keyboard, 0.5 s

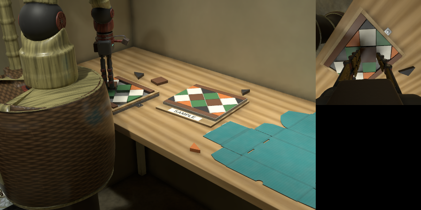R -227 653 1608, 0 100 0, 4 0 100, 54. Base. Camera 709, -2 43 90, 100 5 0

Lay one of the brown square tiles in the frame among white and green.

> a1 f5 x10
